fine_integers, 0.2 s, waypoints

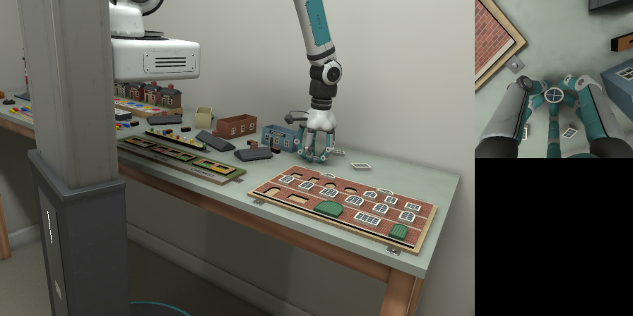R 554 -154 867, 0 0 -100, 97 26 0, 32, tips 0 -23 147, 24 -8 146, 14 20 147, -14 20 147, -24 -8 146. Base. Camera -316 -819 1244, 61 71 -35, 77 -63 6
55367,-15378,86724,-19157,-24897,-10,3242,0,-2296,14721,2394,-787,14626,1436,2024,14691,-1449,2020,14680,-2408,-762,14644,0,0,0

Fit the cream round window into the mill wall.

55384,-15442,86668,-19151,-24891,-12,1720,0,-2241,14700,1943,-655,14631,1452,1944,14675,-1429,1996,14597,-1854,-648,14647,4,-8,1
